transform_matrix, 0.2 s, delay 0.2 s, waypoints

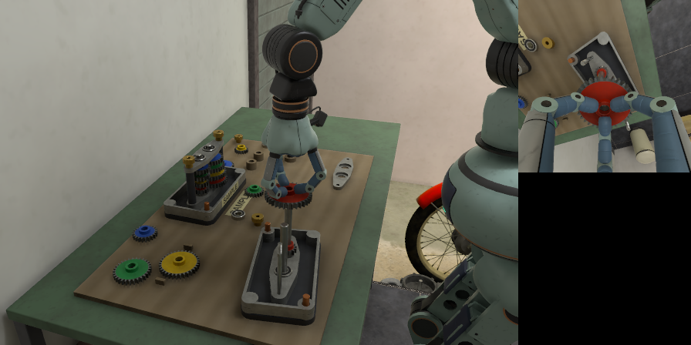R 369 298 950, 1 -1 -100, -63 77 -1, 18, tips 0 -18 132, 16 8 133, -14 8 132. Base. Camera 167 985 1353, 31 -84 -45, -94 -35 -1
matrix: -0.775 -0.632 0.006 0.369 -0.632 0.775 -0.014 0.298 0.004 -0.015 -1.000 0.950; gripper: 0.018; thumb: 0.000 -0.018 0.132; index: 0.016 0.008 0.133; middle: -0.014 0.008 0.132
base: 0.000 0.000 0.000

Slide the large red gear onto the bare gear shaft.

matrix: -0.766 -0.643 0.005 0.364 -0.643 0.766 -0.014 0.339 0.005 -0.014 -1.000 0.936; gripper: 0.004; thumb: 0.000 0.000 0.119; index: -0.010 -0.005 0.109; middle: 0.009 -0.006 0.109
